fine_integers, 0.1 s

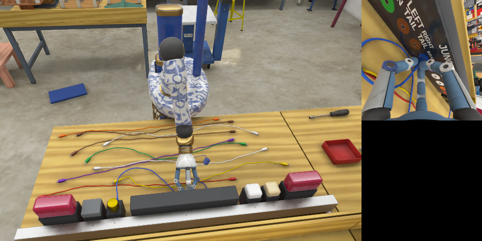R 657 -6 59, 82 -4 -57, 26 -86 43, 8, tips 0 -17 146, 2 0 139, -15 7 145. Base. Camera 1131 -116 962, -69 10 -72, 13 99 2
65687,-630,5879,24854,6409,12724,830,0,-1748,14554,241,37,13881,-1501,692,14532,0,0,0

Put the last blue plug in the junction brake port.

64442,-619,5355,24852,6970,12894,1559,0,-1947,14654,1341,737,14681,-1201,692,14632,-6,2,0
